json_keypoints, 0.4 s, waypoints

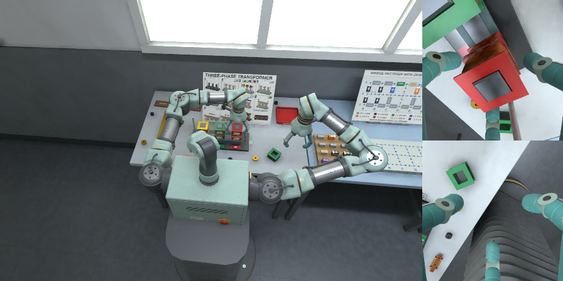R 333 -362 250, 0 0 -100, -100 -1 0, 72, tips 0 -44 147, 38 22 146, -38 22 147. L 487 -91 129, 1 0 -100, 100 0 1, 76, tips 0 45 146, 40 -23 147, -40 -23 147. Base. Camera -364 -79 1175, 58 9 -81, 11 -99 -3
{"right": {"points": [332.8, -361.8, 370.2, 378.8, -361.0, 250.3, 287.0, -362.4, 250.2], "thumb": [0.0, -43.7, 146.6], "index": [38.0, 22.2, 146.3], "middle": [-38.0, 22.2, 146.5]}, "left": {"points": [486.1, -90.7, 248.6, 535.4, -91.2, 129.1, 439.3, -90.8, 128.1], "thumb": [0.0, 45.4, 146.2], "index": [40.2, -22.8, 146.9], "middle": [-40.2, -23.1, 146.7]}, "base": [0.0, 0.0, 0.000]}

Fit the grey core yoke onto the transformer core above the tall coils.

{"right": {"points": [332.7, -361.8, 370.2, 378.7, -361.1, 250.3, 286.9, -362.5, 250.2], "thumb": [0.0, -44.5, 146.5], "index": [38.0, 22.3, 146.2], "middle": [-38.8, 22.1, 146.6]}, "left": {"points": [486.0, -89.4, 371.0, 534.5, -90.5, 251.3, 438.6, -90.0, 250.8], "index": [40.2, -22.7, 146.9], "middle": [-39.8, -23.0, 146.7]}}
